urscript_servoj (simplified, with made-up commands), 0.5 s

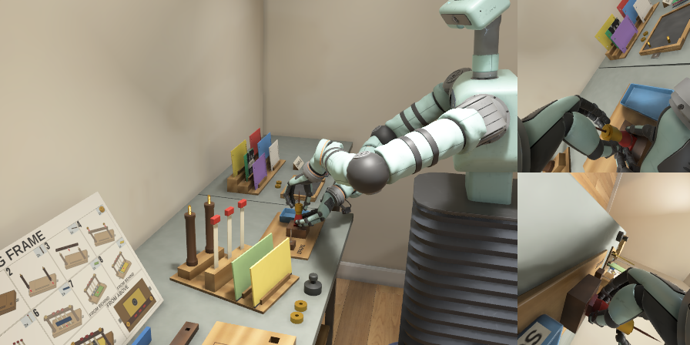R joints 55 18 -79 85 -7 -33 12, 489 130 50, 87 17 -46, -19 98 1, 19, tips 10 20 106, 16 51 105, 3 52 107. L joints 61 53 -69 111 58 -73 82, 498 127 102, 0 1 -100, -95 30 0, 28, tips 11 -17 104, 18 -58 105, 5 -58 105. Torso joints 270. Base. Camera 202 1492 695, 28 -90 -33, -96 -30 0
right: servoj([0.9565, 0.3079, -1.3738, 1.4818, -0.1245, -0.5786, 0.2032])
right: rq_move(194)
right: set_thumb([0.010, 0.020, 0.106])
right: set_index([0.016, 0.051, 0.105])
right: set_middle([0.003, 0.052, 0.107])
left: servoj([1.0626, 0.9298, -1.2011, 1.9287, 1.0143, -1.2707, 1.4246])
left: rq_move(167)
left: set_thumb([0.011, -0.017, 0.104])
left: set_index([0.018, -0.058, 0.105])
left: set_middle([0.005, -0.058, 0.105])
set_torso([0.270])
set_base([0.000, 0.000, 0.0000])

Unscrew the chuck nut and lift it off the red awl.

right: servoj([0.9571, 0.3054, -1.3774, 1.4720, -0.1231, -0.5730, 0.2029])
right: rq_move(241)
right: set_thumb([0.012, 0.044, 0.099])
right: set_index([0.017, 0.039, 0.101])
right: set_middle([0.004, 0.040, 0.102])
left: servoj([1.1496, 0.9582, -1.2417, 1.6003, 1.9715, -0.9204, -0.3774])
left: rq_move(147)
left: set_thumb([0.013, -0.015, 0.104])
left: set_index([0.018, -0.062, 0.105])
left: set_middle([0.004, -0.062, 0.105])
set_base([0.000, 0.000, 0.0001])
